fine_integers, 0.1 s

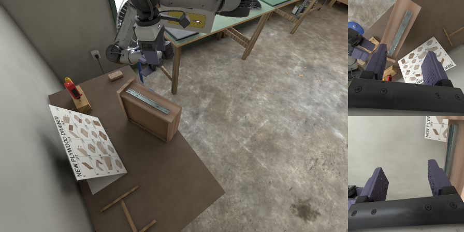R 442 -147 1164, 89 -46 0, -1 -2 -100, 70. L 579 -42 1361, 1 17 -99, 100 -5 0, 62. Base. Camera 1017 86 1700, -53 -6 -85, -19 98 5
44181,-14724,116412,-9740,15427,-15666,6992,57933,-4156,136091,-21843,-20852,-1845,6187,0,0,0

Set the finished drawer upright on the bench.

44163,-14730,116415,-9750,15431,-15657,6992,57912,-4182,136091,-21842,-20839,-1846,6187,-9,-8,885
